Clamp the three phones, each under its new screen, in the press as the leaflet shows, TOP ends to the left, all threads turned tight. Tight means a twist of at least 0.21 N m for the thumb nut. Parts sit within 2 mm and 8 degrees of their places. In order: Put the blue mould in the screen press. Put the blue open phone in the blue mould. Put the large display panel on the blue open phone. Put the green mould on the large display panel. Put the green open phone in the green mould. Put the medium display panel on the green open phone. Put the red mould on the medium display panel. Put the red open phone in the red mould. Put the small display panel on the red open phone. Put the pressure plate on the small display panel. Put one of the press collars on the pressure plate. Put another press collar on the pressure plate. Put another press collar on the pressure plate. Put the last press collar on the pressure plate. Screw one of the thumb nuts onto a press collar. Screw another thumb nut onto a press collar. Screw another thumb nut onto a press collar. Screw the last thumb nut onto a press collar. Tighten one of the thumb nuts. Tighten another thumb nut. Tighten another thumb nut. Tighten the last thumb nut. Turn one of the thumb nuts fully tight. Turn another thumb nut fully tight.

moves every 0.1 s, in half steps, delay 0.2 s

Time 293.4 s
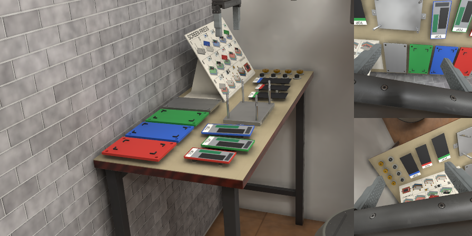C520 R611550688500600500443500418110e640475742 L536564618500600500443500418110e544480559

hold
B500500502
B500500509
B500500518
B500500528
L500500496 B500500536
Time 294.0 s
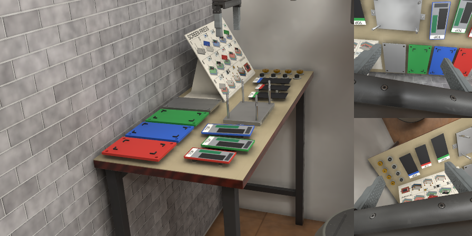C520 R610550688500600500445500417110e639475742 L536564616500600500445500417110e544480558

B500500544
R499500497 B500500551
L501500498 B500500558
B500500564
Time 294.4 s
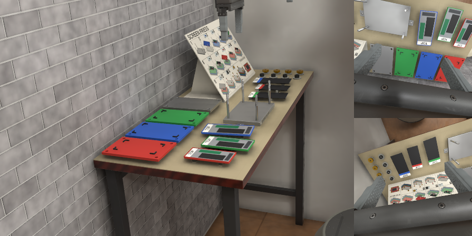C520 R603550679500600500455500411110e627475737 L537564599500600500455500411110e552480544

B500500570
B500500574
L502500496 B500500577
B500500580
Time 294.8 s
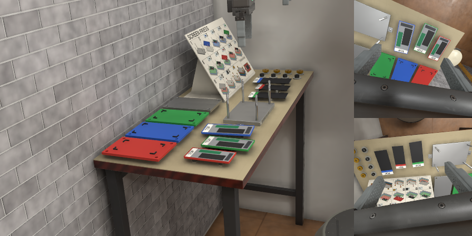C520 R593550662500600500473500404110e606475724 L545564571500600500473500404110e569480521

B500500582
B500500582
B500500583
L500498500 B500500581
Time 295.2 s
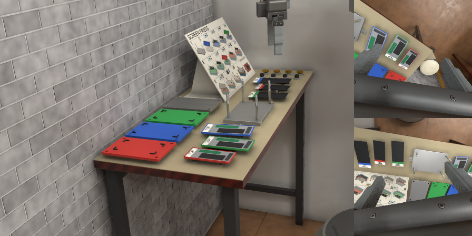C520 R586550640500600500497500400110e583475704 L561564539500600500497500400110e596480497

B500500578
B500500576
B500500572
B500500565
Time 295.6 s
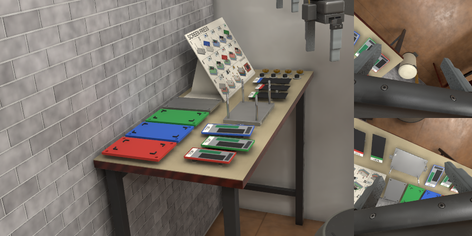C520 R584550617500600500521500402110e566475678 L584564513500600500521500402110e628480480

B500500559
L498500504 B500500554
B500500546
B500500538
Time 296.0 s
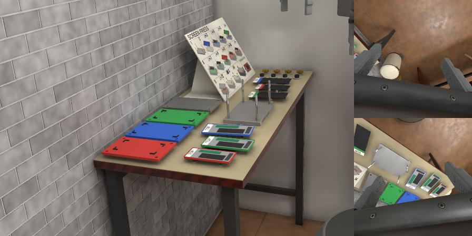C520 R586550598500600500539500408110e557475654 L606564496500600500539500408110e657480473

B500500529
L498498504 B500500521
B500500512
R498500504 L496498503 B502500504
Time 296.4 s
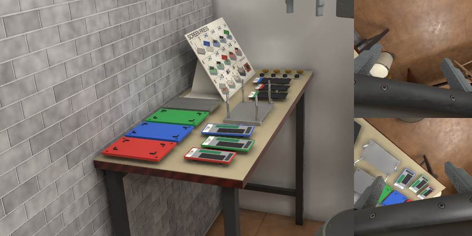C520 R590550588500600500549500413110e554475639 L620564489500600500549500413110e675480471

B508500500
B518500499
B529500499
B539500498
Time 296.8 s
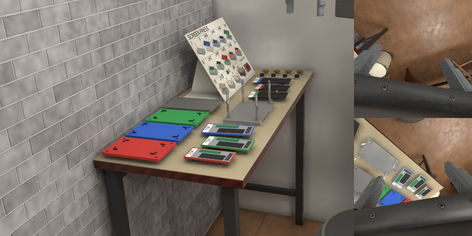C520 R589549587500600500550500413110e553475635 L620563488500600500550500414110e677480470

B549500498
L495504497 B556500499
B562500499
B565500498
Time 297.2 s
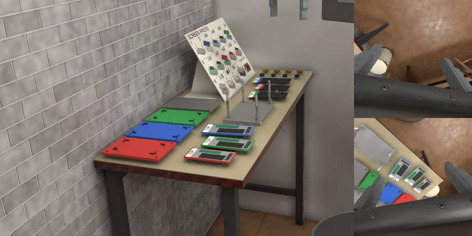C520 R572550578500600500550500413110e539475628 L604564479500600500550500413110e663480462

B566500498
B567500499
B566500499
B563500499
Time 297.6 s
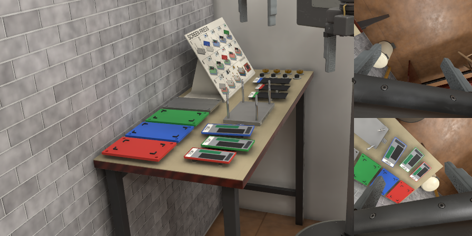C520 R548550564500600500549500413110e515475615 L579564465500600500550500413110e638480449

B556500499
B549500499
B541500499
B532500499
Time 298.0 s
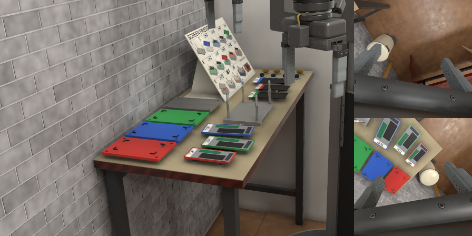C520 R524550551500600500549500413110e492475602 L555564452500600500549500413110e614480435

B522500499
B511500499
B502500496
B499500487
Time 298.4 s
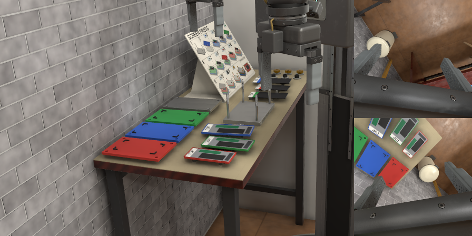C520 R513550545500600500549500413110e479475595 L544564446500600500549500413110e601480428

B499500473
R498500504 L496498503 B500500460
B500500449
R494502503 L492502503 B501500440
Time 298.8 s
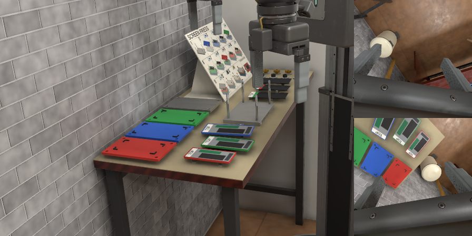C520 R514549550500600500544500410110e480475600 L538564450500600500544500410110e595480428

L498500504 B500500432
R503498504 B500500427
R503498504 B500500425
B500500423
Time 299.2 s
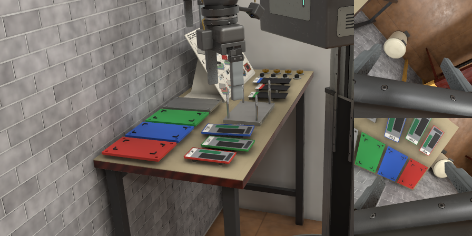C520 R509550568500600500527500404110e485475621 L514564465500600500527500404110e569480432

B500500425
B500500428
B500500435
B500500442
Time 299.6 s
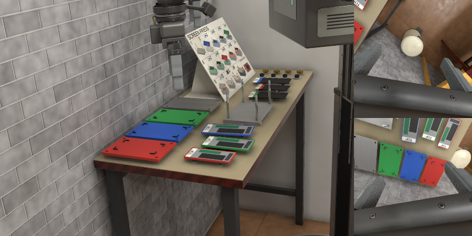C520 R509550591500600500504500400110e498475648 L491564488500600500504500400110e536480445

B500500451
B500500463
L502500496 B500500475
R500500496 B500500488
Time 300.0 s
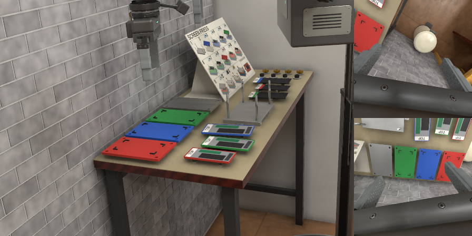C520 R513550606500600500488500401110e512475665 L478564509500600500488500401110e514480459

L503500495
hold
hold
hold
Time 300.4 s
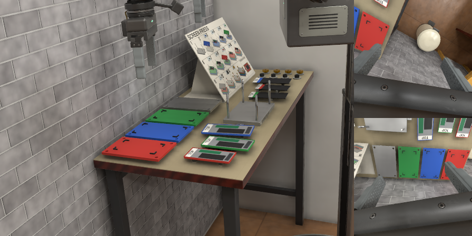C520 R514550609500600500484500401110e517475670 L476564512500600500484500401110e509480463

R499500502
hold
hold
R487518495500514500500e497502494 L507516517497514501494
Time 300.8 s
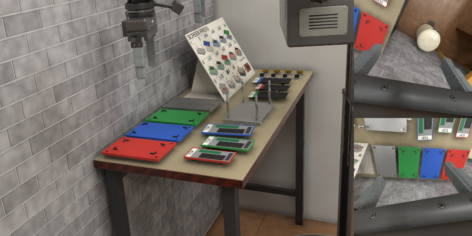C520 R514550609500600500484500401110e516475669 L476564512500600500485500401110e509480463

R472542492502532501500e494504486 L514534539492532503482
R454566489503550499500e490506472 L517552563489550503500
R440582489501562498500e486508461 L522564579486562506486
R432590487501570498500e482516457 L524572587486570509500
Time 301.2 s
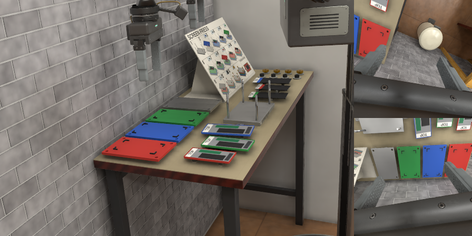C520 R510555607500600501470501405110e516476668 L478568517499600496470496405092e506480466

R433594485503572499500e473540457 L525574590486572509488
R432596483503574499500 L527574591487572511500
R432594483503574499500 L524572592491570513488
R434594483500572500500 L524572592493570514500
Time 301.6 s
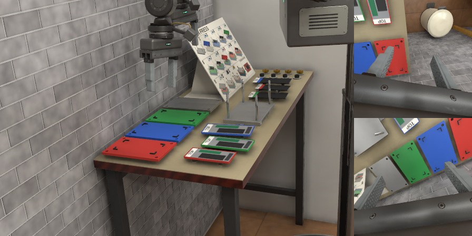C520 R496574605503600502428504431110e512480659 L483583535489599489429484432069e494484487

R435594482500572500500 L525572594494572515488
R435594482501572498500 L525570594496570516500e482560612
R435594482501574498500 L525572594498570517488e490566605
R436594480501572498500 L525572594501570516500e496572588
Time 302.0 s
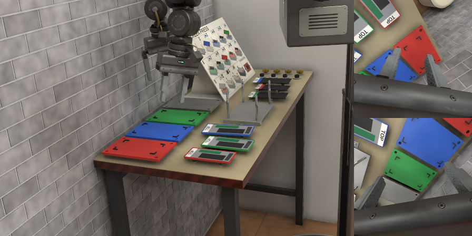C520 R482594601505600501403506476110e505498651 L488599555474596493407473476045e486495512

R438596481498570499500 L525574594502570517492
R446596483498558499500 L522578582504560514500
R459594488500544500500 L518580564503546511500
R478578491500526500500 L510572537503526506500
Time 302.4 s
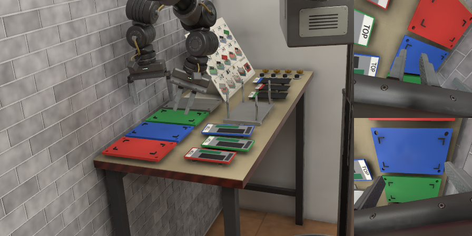C520 R469613598508600498404508526110e503516641 L493614575463592509410462523025e485510532

R491560495499512502500 L505558516503512504500
R496532498 L499534502
hold
R500500500
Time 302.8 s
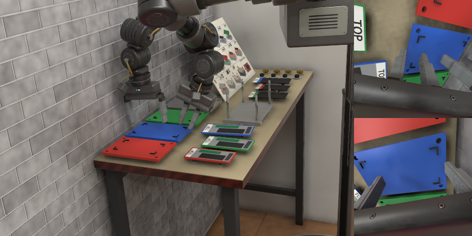C520 R465628596508600497409508541110e505531631 L495628581462591517417458538025e485526535

hold
hold
R498504508 L499502506500502500500
R496506516500502500500 L498506512
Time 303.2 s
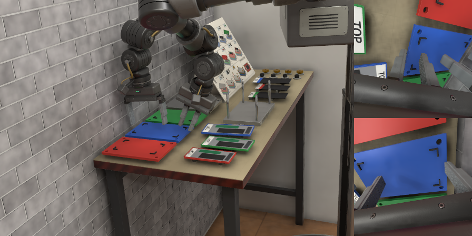C520 R465629596507600497409508541110e505532631 L495628581462591517417458537025e485528534

R495508522 L498506517500502500500
R494508520500502500500 L498506517502502501500
R496514512500502500500 L499512511
R498518504 L499520502
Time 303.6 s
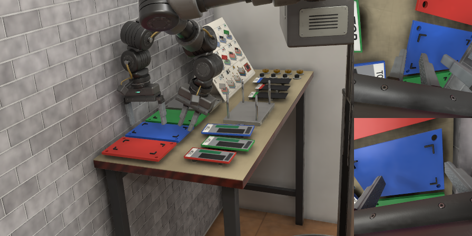C520 R464630600507600497410508542110e505533633 L494629584462591518418458539025e486529535

R500522500 L499524497e502534483
R501520498 L498522499e501534480
R504514497 L495512502e502520488
R506504497 L490504506
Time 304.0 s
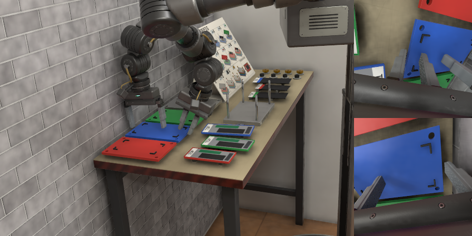C520 R464634601507600497410508543110e506535632 L494634585462591518418458539025e486533534

R509500496 L489500508
R509500496 L487500507
R509500496 L488498505500500500500
hold
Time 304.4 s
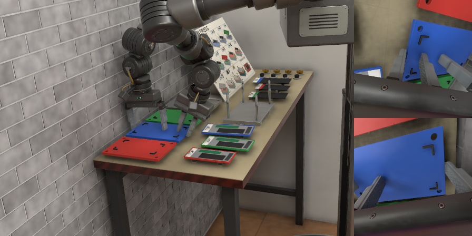C520 R464635600506600497410507543110e506536632 L493635586462591518418458539026e486536532

hold
R514480491 L495478502
R517456489 L497454501
R522434489 L503432499
